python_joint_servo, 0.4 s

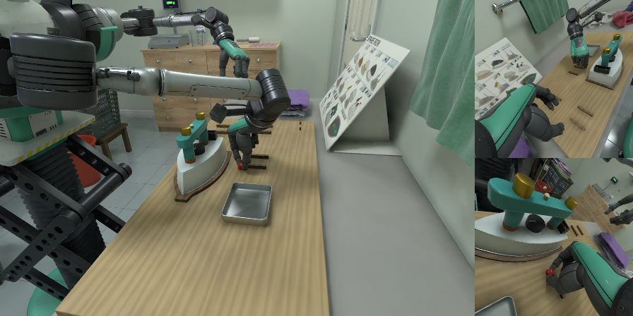R joints 92 4 -101 40 -48 82 79, 543 27 36, 0 1 -100, -64 77 0, 2, tips 15 34 124, 16 58 125, 6 44 68, -10 40 60, -21 40 54. L joints 129 92 -119 113 110 -56 -9, 452 312 155, -13 -23 -96, -87 49 0, 36, tips 15 -21 125, 24 -73 126, 7 -72 126, -10 -40 66, -21 -39 59. Torso joints 220. Base. Camera 669 -532 364, -21 85 -48, 98 21 -4
right.servo_j([1.614, 0.064, -1.766, 0.694, -0.830, 1.436, 1.385])
right.gripper.move(0.002)
right.move_thumb(0.015, 0.034, 0.124)
right.move_index(0.016, 0.058, 0.125)
right.move_middle(0.006, 0.044, 0.068)
right.move_ring(-0.010, 0.040, 0.060)
right.move_little(-0.021, 0.040, 0.054)
left.servo_j([2.250, 1.599, -2.080, 1.972, 1.923, -0.983, -0.155])
left.gripper.move(0.036)
left.move_thumb(0.015, -0.021, 0.125)
left.move_index(0.024, -0.073, 0.126)
left.move_middle(0.007, -0.072, 0.126)
left.move_ring(-0.010, -0.040, 0.066)
left.move_little(-0.021, -0.039, 0.059)
torso.move(0.220)
base.move(0.000, 0.000, 0.000)

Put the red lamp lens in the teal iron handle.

right.servo_j([1.632, 0.076, -1.761, 0.718, -0.827, 1.442, 1.402])
right.gripper.move(0.000)
right.move_thumb(0.016, 0.041, 0.122)
right.move_index(0.016, 0.051, 0.123)
right.move_middle(0.006, 0.044, 0.065)
right.move_ring(-0.010, 0.041, 0.058)
right.move_little(-0.022, 0.042, 0.051)
left.move_index(0.024, -0.073, 0.125)
left.move_little(-0.021, -0.039, 0.060)
